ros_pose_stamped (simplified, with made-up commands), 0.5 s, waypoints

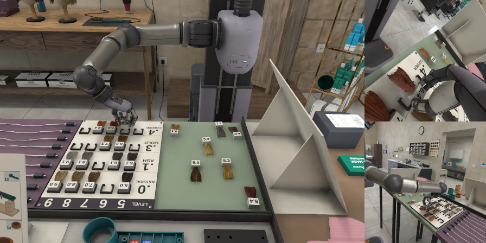R 386 -420 912, -1 0 -100, 0 100 0, 23, tips 13 21 104, 20 56 105, 5 56 105, -8 35 50. Base. Camera 1108 -225 1433, -82 0 -58, -1 100 1
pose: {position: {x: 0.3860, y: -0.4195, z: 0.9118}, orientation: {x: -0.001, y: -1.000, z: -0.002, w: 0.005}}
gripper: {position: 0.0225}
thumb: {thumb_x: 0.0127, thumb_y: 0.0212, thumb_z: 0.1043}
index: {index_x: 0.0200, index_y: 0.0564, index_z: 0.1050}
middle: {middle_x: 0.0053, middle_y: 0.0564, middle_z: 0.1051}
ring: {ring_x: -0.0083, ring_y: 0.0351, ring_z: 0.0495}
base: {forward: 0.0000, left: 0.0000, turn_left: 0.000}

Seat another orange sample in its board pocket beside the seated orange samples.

pose: {position: {x: 0.3859, y: -0.4239, z: 0.9021}, orientation: {x: 0.002, y: -1.000, z: 0.001, w: 0.004}}
gripper: {position: 0.0075}
thumb: {thumb_x: 0.0126, thumb_y: 0.0278, thumb_z: 0.1028}
index: {index_x: 0.0197, index_y: 0.0534, index_z: 0.1043}
middle: {middle_x: 0.0048, middle_y: 0.0541, middle_z: 0.1045}
ring: {ring_x: -0.0083, ring_y: 0.0351, ring_z: 0.0494}
base: {forward: 0.0001, left: -0.0001, turn_left: 0.000}
